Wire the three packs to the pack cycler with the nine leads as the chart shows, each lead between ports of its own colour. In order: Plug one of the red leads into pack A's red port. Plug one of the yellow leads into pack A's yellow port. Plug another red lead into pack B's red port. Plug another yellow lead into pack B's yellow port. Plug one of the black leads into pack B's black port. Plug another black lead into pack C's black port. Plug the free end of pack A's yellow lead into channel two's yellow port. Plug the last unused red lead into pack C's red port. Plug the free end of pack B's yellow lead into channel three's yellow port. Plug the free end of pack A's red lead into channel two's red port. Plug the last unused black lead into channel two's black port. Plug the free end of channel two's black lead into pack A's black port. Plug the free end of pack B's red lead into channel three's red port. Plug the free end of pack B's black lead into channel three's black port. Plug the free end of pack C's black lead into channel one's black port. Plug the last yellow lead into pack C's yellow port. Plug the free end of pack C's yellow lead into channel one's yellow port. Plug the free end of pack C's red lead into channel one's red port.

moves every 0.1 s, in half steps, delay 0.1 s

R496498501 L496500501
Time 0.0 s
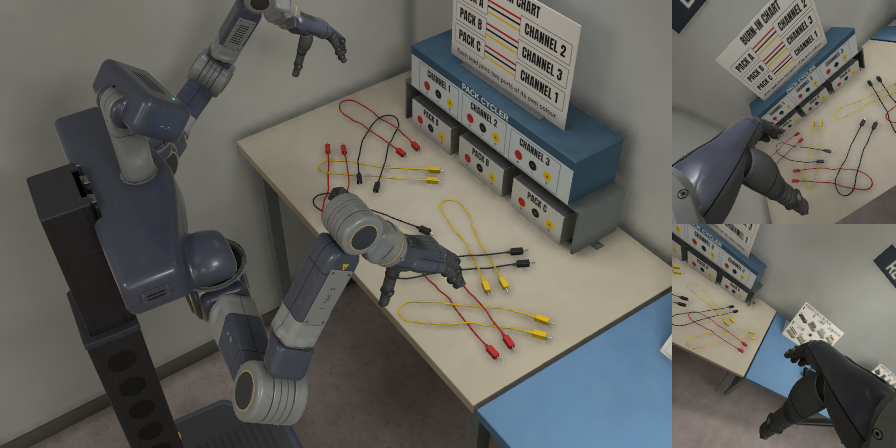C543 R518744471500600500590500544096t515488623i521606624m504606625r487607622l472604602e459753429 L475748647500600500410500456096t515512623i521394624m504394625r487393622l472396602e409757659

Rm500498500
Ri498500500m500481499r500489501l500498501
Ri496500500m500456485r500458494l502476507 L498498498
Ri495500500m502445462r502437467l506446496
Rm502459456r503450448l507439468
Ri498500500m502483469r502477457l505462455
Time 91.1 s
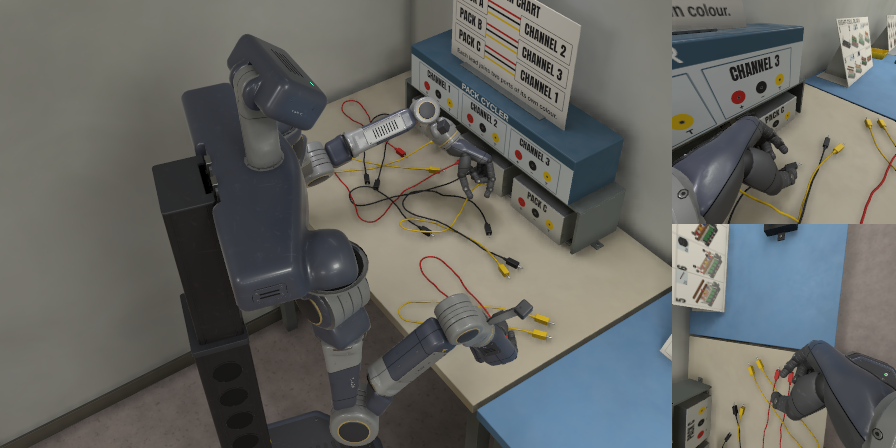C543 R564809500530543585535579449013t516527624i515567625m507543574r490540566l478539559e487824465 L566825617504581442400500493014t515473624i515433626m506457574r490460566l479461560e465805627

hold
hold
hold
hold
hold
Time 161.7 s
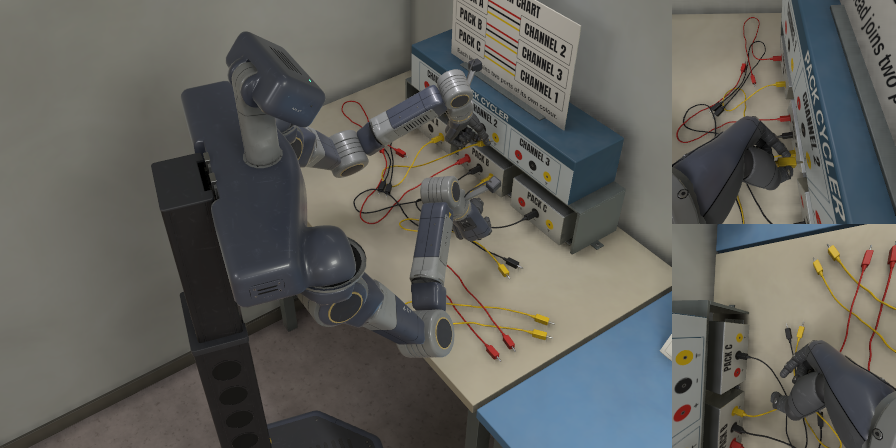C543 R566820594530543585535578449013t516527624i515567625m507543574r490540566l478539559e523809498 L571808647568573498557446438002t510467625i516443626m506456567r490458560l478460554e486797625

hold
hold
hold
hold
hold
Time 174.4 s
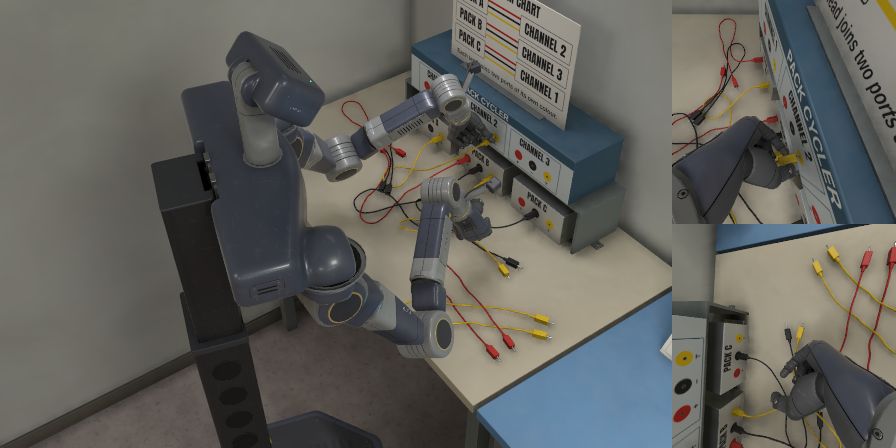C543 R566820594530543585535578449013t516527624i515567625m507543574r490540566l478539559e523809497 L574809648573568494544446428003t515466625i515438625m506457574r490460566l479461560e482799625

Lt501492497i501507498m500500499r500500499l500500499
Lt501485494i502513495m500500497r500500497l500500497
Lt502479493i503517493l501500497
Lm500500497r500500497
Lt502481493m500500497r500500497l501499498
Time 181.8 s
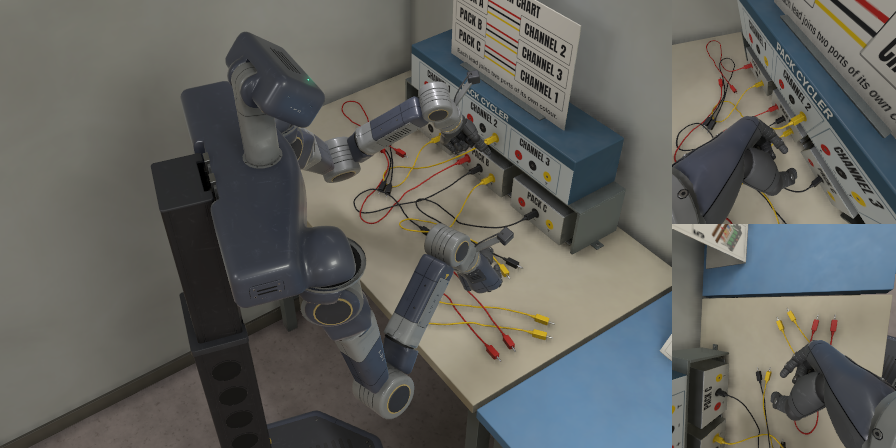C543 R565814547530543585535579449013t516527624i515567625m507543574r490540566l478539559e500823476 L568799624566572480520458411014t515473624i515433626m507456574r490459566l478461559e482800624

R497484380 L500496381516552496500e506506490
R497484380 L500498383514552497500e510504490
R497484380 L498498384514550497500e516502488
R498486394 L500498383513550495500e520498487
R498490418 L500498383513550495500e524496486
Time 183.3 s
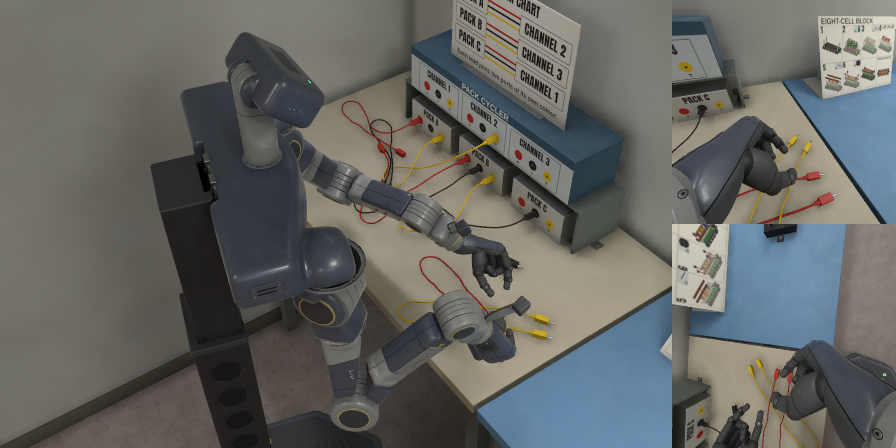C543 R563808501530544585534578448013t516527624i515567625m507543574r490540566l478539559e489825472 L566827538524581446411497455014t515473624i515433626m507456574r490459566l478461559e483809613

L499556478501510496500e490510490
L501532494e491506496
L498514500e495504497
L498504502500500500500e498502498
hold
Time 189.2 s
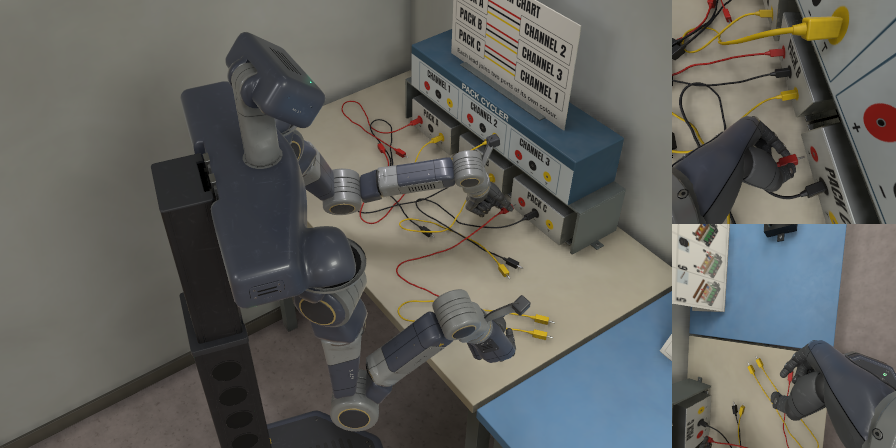C543 R563808502530544585534578448013t516527624i515567625m507543574r490540566l478539559e488825472 L584841621573568494544445429002t516466624i516443626m507455563r489457556l478458551e483811608

hold
hold
hold
hold
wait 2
L505498505498500502500
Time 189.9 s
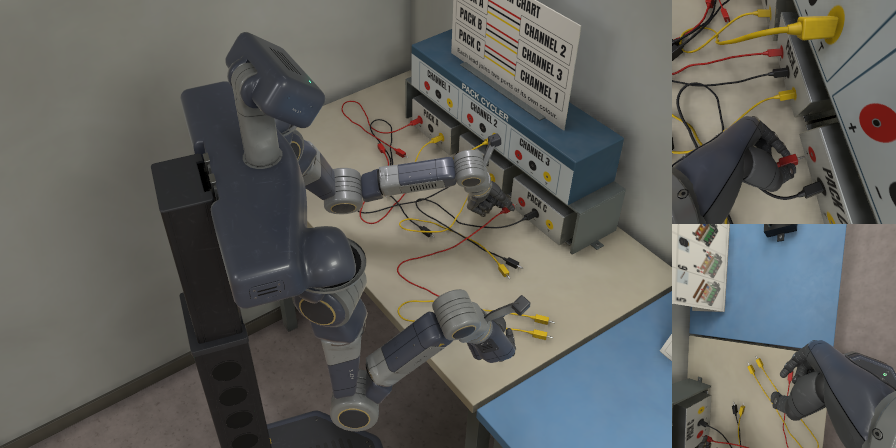C543 R563808502530544585534578448013t516527624i515567625m507543574r490540566l478539559e488825472 L584841621573568493544445429003t516467624i516442625m507455563r489457556l478458551e484811608

L512496509
L512496508
L508500506
L508498506
L507498505
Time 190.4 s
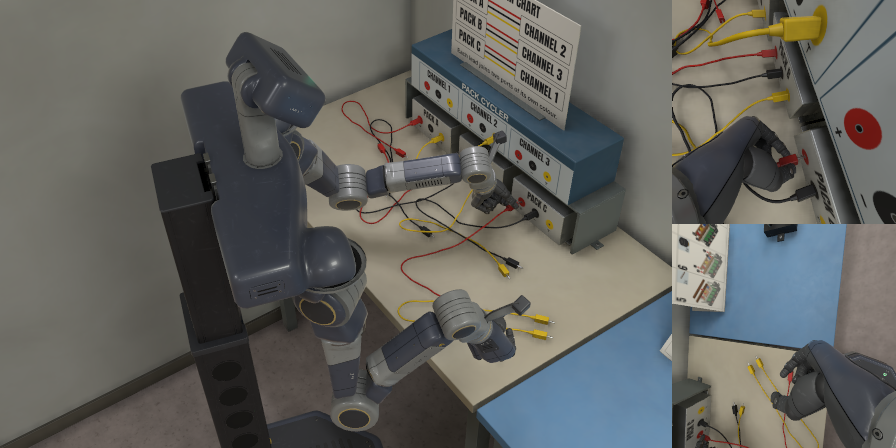C543 R563808502530544585534578448013t516527624i515567625m507543574r490540566l478539559e488825472 L588841623572569493545446429003t516467624i516442625m507455563r489457556l478458551e487808609

L505498503
hold
Lt502490498i502510497
Lt502488497i502512496
Lt502486496i502514495
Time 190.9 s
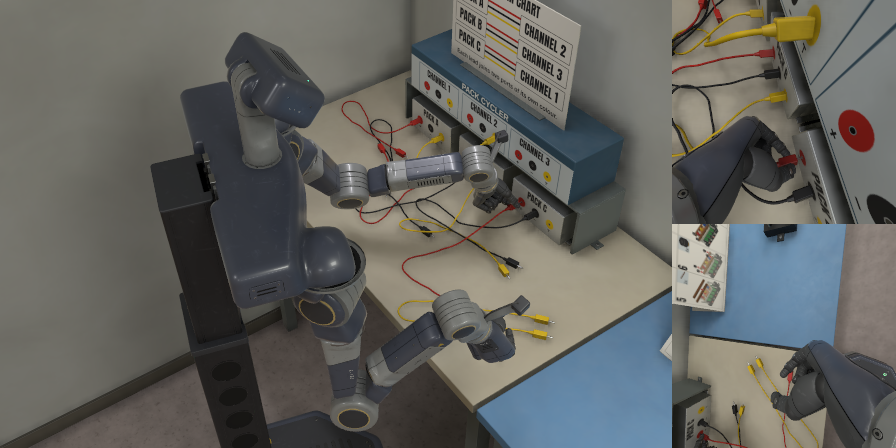C543 R563808502530544585534578448013t516527624i515567625m507543574r490540566l478539559e488825472 L588841624572569493545445429003t516466624i517442626m507455563r489457556l478458551e488808609

Lt502485495i502516494
Lt503484494i503518493
Lt503483494i503519493
L500498500500498500500t504480492i504522491
L504496499500488502500t503478491i504525489
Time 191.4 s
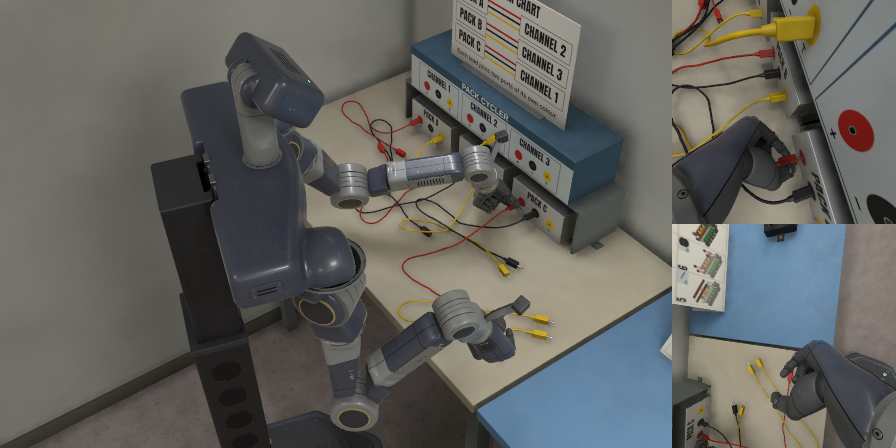C543 R563808502530544585534578448013t516527624i515567625m507543574r490540566l478539559e488825472 L588841624572569493545445429002t516465624i516442626m507455563r489457556l478458551e488808609

L510494498498480502500t504477491
L512494499498478502500
L513494503498478502500i504525488
L513494505498478502500
L514494507500480502500
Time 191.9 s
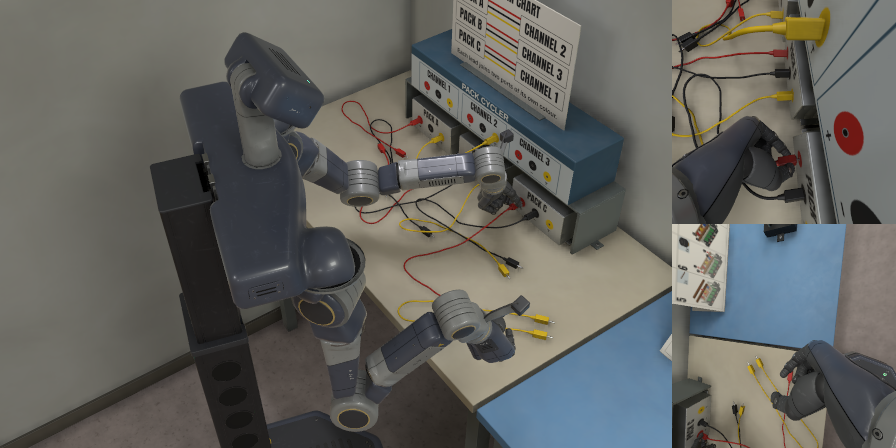C543 R563808502530544585535578448013t516527624i515567625m507543574r490540566l478539559e488825472 L590841624569572506560447441001t514464624i517442626m507455563r489457556l478458551e496803606

L514494507
L512492509
L514494507t509479491
L515496505
L513498505502500498500t511480492
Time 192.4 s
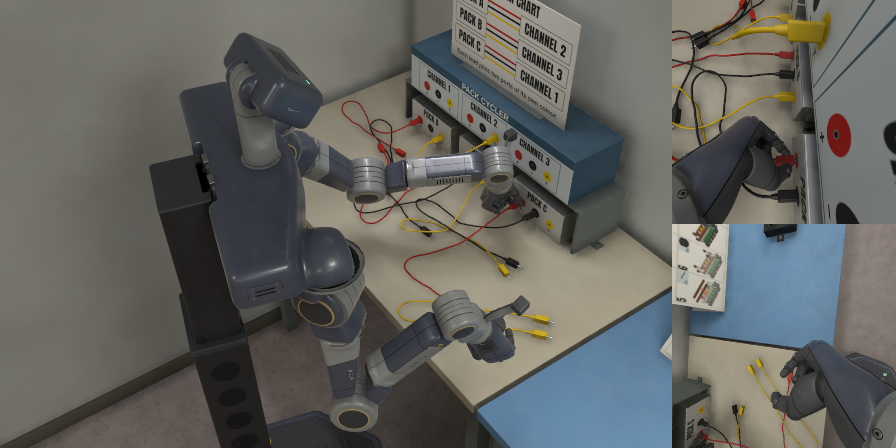C543 R563808501530543585535578448013t516527624i515567625m507543574r490540566l478539559e489825472 L591841624568573509564447444000t512463623i517441626m507455563r489457556l478458551e498802606

L514500507
L512500509
L508498508
L509494510e506490509
L510492510t511480492
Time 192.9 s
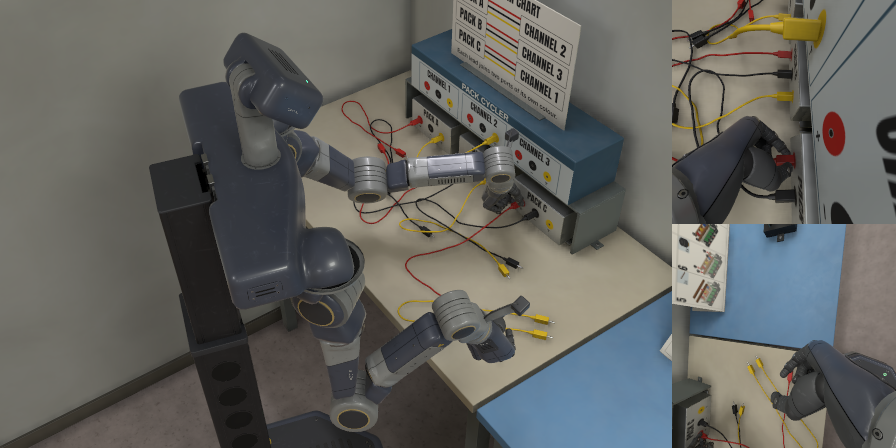C543 R563808501530543585535578448013t516527624i515567625m507543574r490540566l478539559e489825472 L591841625568573509564448444000t512463623i517441626m507455563r489457556l478458551e499801606

L514494507
L515494505
L515496505t505480492i504527488
L514500507
L505498503501508496500
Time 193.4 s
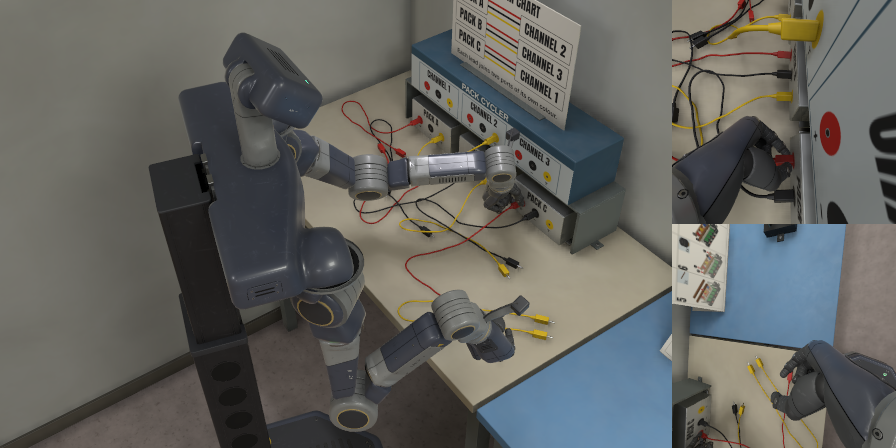C543 R563808502530543585535578448013t516527624i515567625m507543574r490540566l478539559e489824472 L592841625568573510564448444000t511462622i516440626m507455563r489457556l478458551e500800606

L498498498501516494500
L491500496501518494500
L486500491501516496500
L488498491
hold
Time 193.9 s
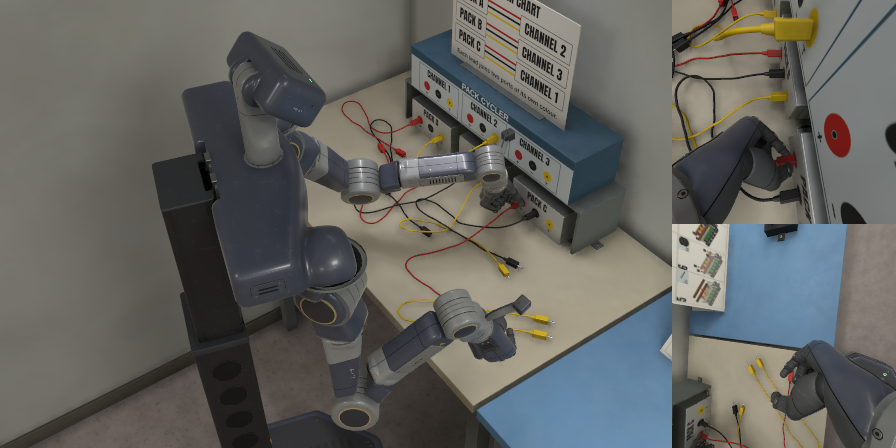C543 R564808502530544585534578448013t516527624i515567625m507543574r490540566l478539559e489825472 L591841625571570502555446436001t514464623i516441626m507455563r489457556l478458551e494804608

hold
L495496497500500500500
hold
Lt503478490
hold
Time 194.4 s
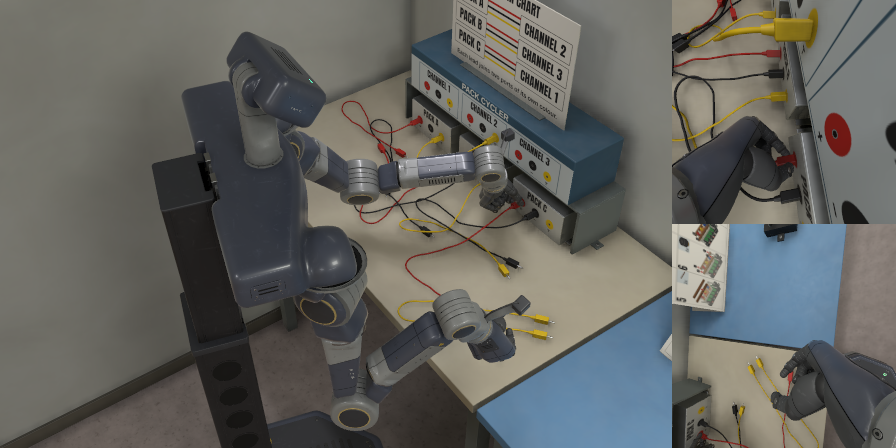C543 R563808502530544585534578448013t516527624i515567625m507543574r490540566l478539559e488825472 L591841625571570502555446436001t514464623i516441626m507455563r489457556l478458551e494804608

Lt502480492i504524490
L492496494t501491497i502511496
L490498492t500501500i499500500
L490498492t500502500i499498500
Lt500503500i499497500
Lt499504500i499497499
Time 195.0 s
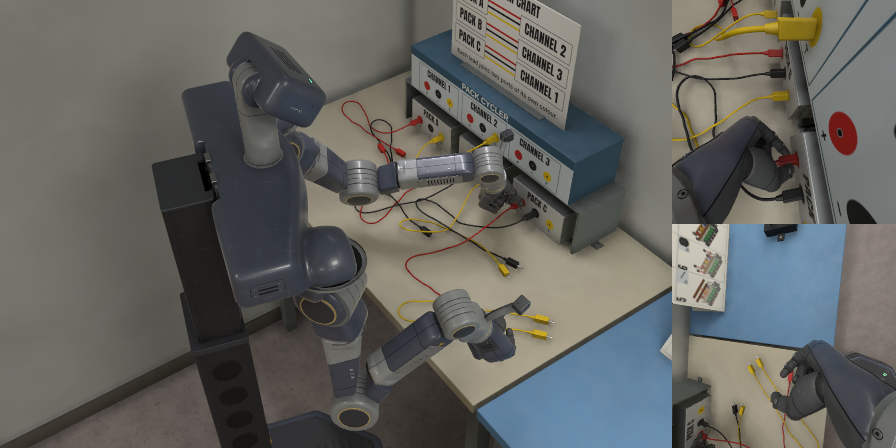C543 R563808502530544585534578448013t516527624i515567625m507543574r490540566l478539559e488825472 L590841624571570502555446436004t514466623i516439626m507455563r489457556l478458551e493805608

Lt500506501i499494499m500500502r500501502l500501501
Lm500501507r500502506l501502505
Lt501504501i500497500m500501505r500501504l500501503
Lm500503505r501502504l501501505
Lt501501500i500501500m499502504r500501505l501501504
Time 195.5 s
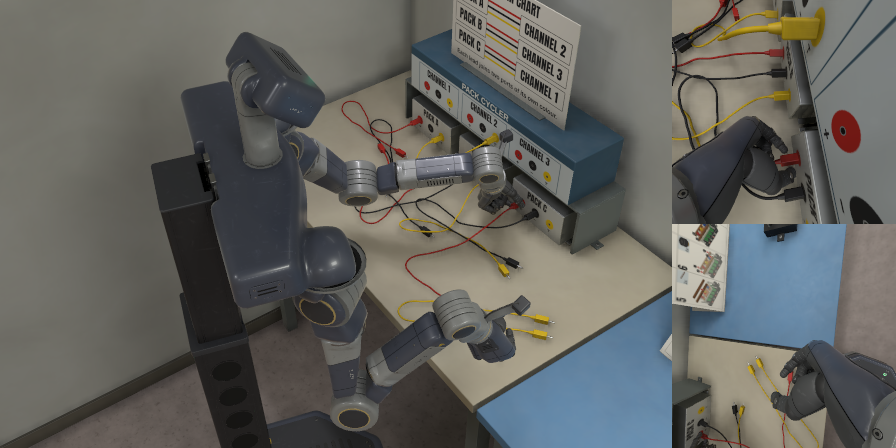C543 R563808502530544585534578448013t516527624i515567625m507543574r490540566l478539559e488825472 L590841624571570502555446436013t514472624i515432625m507456568r490459560l478460555e493805608

hold
Lm500500502r500499503l500501502
L492492500m500499502r500500502l500500501
L485486499r500500501
L477478497500502500500
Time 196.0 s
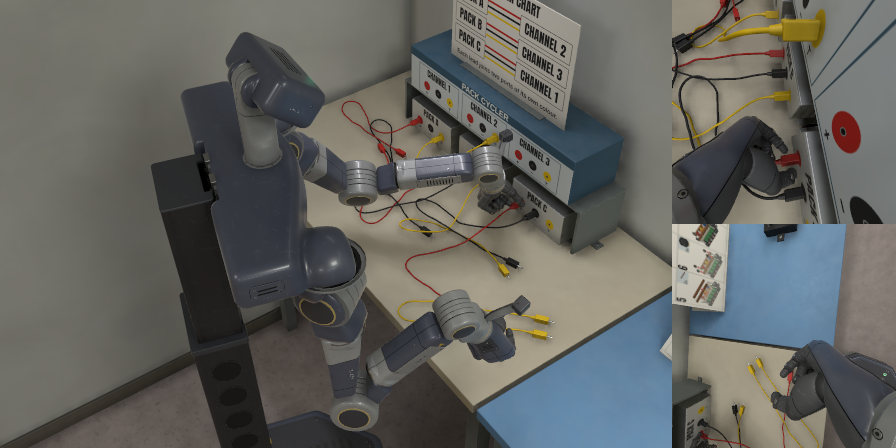C543 R563808502530544585534578448013t516527624i515567625m507543574r490540566l478539559e488825472 L589840624571570502555446436013t515473624i515433626m506458572r490460565l478461559e492805608

L468470495502506502500m500499501
L468472487507524503500m500499501
L476482477513546503500m500499501
L482490467519562504500e456518512
L484494458523572501500e452518513
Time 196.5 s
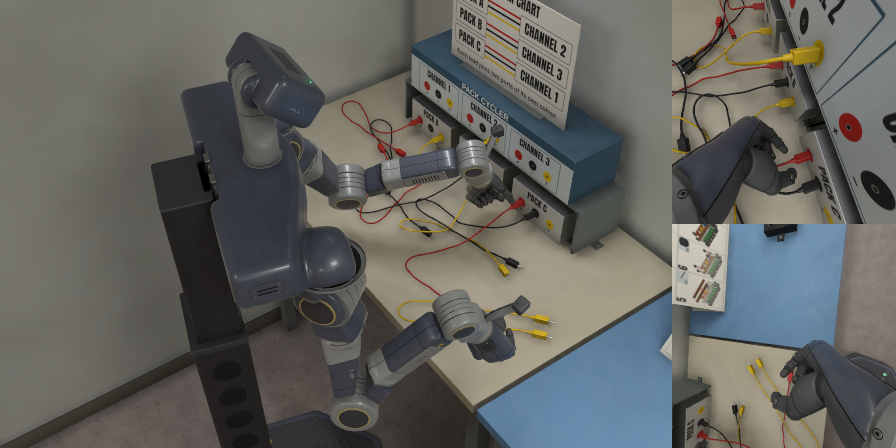C543 R563808502530544585534578448013t516527624i515567625m507543574r490540566l478539559e488825472 L582834620569572492542450424013t515473624i515433626m506457574r490460566l478461559e485809609

L485498452524578499500e448520508
L486498446524578497500e449518503
L485498442523578495500e451516501
L482498440523578493500e453514500
L483500442523578491500e456510504
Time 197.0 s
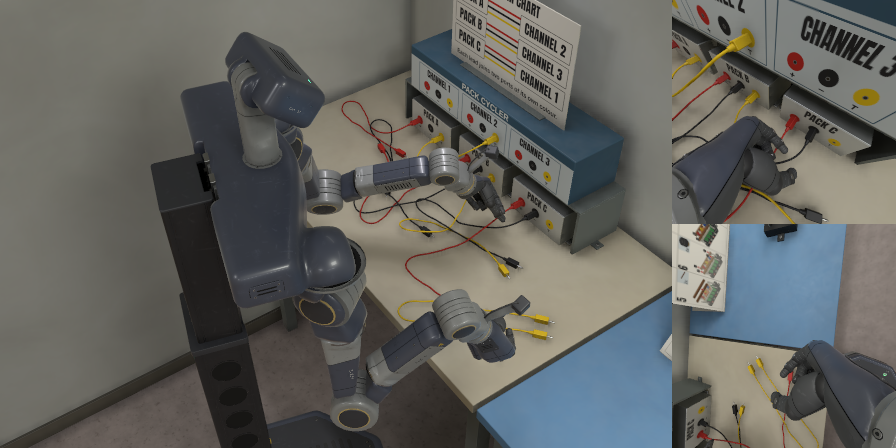C543 R563808502530544585535578448013t516527624i515567625m507543574r490540566l478539559e488825472 L578834606554576463477471407013t515473624i515433625m506457574r490460566l478461559e471814611

L485500442520578489500e463502508
L485502444519578485500e469496515
L486508446517578484500e475490526
L488516458513562485500e485490524
L491526471508544490500
